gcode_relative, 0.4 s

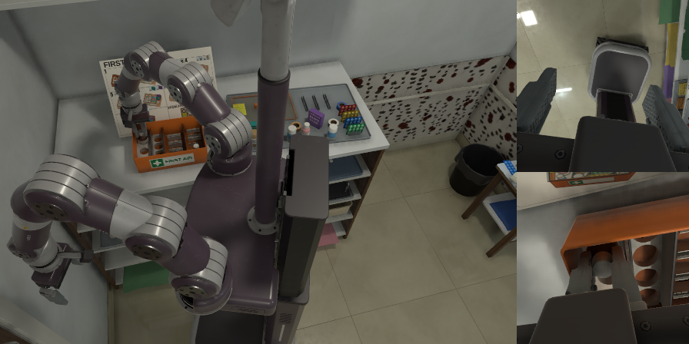R 458 -466 73, 0 0 -100, -94 -33 0, 21. L 419 178 213, 0 0 -100, 0 -100 0, 94. Base. Camera -78 499 1168, 5 -60 -80, -99 -11 2

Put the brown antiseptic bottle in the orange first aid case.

T1 G91 G1 X0.3 Y0.3 Z-0.6 A0.1 B0.1 C-0.3 S35.5
